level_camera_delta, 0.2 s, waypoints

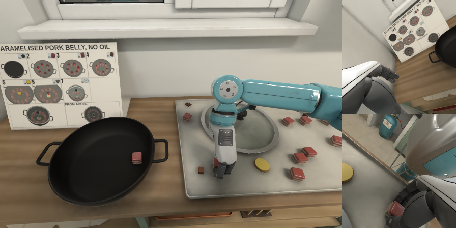R 142 413 248, 1 99 14, -7 14 -99, 28, tips 15 25 125, 21 68 126, 4 69 125. L -414 173 15, 0 100 0, 43 0 -90, 96, tips 15 12 123, 21 -106 124, 4 -106 125. Base. Head -26 42. Camera 437, 0 66 75, 100 0 0

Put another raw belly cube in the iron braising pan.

R500500500500500500484t500499500i500499500m500495500 E501500
